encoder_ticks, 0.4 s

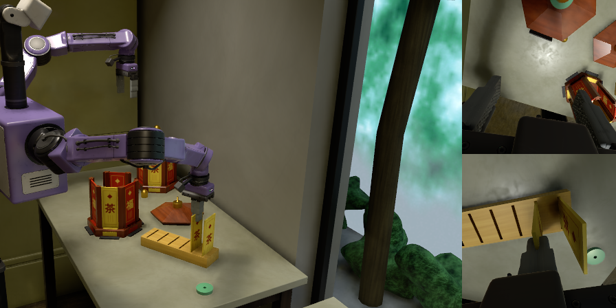R joints 128 65 35 106 -57 -80 34, 475 -365 153, 0 0 -100, 34 -94 0, 3. L joints 140 26 40 65 -5 -113 57, 580 260 437, 0 0 -100, 0 -100 0, 94. Torso joints 802. Base. Camera -452 -1529 885, 64 70 -32, 75 -66 5
3509,2786,2444,3250,1401,1138,2432,3,3641,2340,2502,2784,1996,761,2696,94,802,0,0,2048

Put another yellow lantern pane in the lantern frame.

3590,2803,2469,3267,1481,1017,2466,1,3642,2342,2502,2787,1994,764,2695,94,803,0,0,2048
